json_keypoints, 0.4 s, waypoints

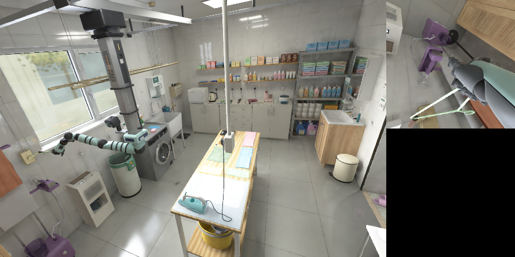R 774 332 1307, 97 5 -24, -21 65 -73, 0, tips 56 100 78, 22 53 77, 5 53 77, -12 51 76, -29 49 68. Base. Camera -1203 1159 2083, 41 -82 -41, -91 -40 -11
{"arm": {"points": [657.9, 326.1, 1335.3, 776.5, 325.6, 1314.3, 772.3, 338.7, 1299.7], "thumb": [55.6, 99.9, 77.7], "index": [22.4, 53.3, 76.7], "middle": [5.0, 52.9, 76.8], "ring": [-12.1, 51.2, 75.7], "little": [-29.3, 49.0, 68.3]}, "base": [0.0, 0.0, 0.000]}

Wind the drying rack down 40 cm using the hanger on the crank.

{"arm": {"points": [667.9, 308.9, 1316.3, 786.6, 311.6, 1296.2, 782.0, 323.7, 1280.9], "index": [22.3, 52.4, 76.5], "middle": [5.0, 52.8, 76.7], "ring": [-12.0, 50.5, 75.0], "little": [-29.2, 48.9, 69.0]}}
